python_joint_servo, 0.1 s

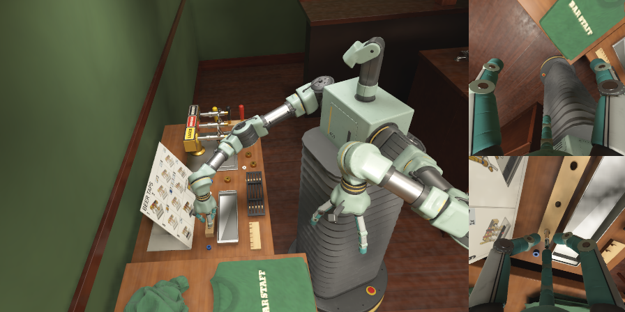R joints 70 9 -78 44 -140 97 35, 631 -114 79, 0 0 -100, -87 49 0, 25, tips 0 -21 146, 18 10 147, -18 10 147. L joints 130 71 -97 121 -116 140 -33, 334 360 450, 0 0 -100, 84 -54 0, 142, tips 0 82 147, 71 -41 147, -71 -41 147. Torso joints 428. Base. Camera 758 808 1204, -22 -73 -65, -93 35 -8
right.servo_j([1.214, 0.163, -1.363, 0.774, -2.440, 1.696, 0.603])
right.gripper.move(0.025)
right.move_thumb(0.000, -0.021, 0.146)
right.move_index(0.018, 0.010, 0.147)
right.move_middle(-0.018, 0.010, 0.147)
left.servo_j([2.262, 1.237, -1.686, 2.114, -2.031, 2.450, -0.571])
left.gripper.move(0.142)
left.move_thumb(0.000, 0.082, 0.147)
left.move_index(0.071, -0.041, 0.147)
left.move_middle(-0.071, -0.041, 0.147)
torso.move(0.428)
base.move(0.000, 0.000, 0.000)

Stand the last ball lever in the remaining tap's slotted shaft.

right.servo_j([1.214, 0.163, -1.363, 0.775, -2.441, 1.696, 0.604])
right.gripper.move(0.015)
right.move_thumb(0.000, -0.016, 0.146)
right.move_index(0.013, 0.008, 0.147)
right.move_middle(-0.014, 0.008, 0.147)
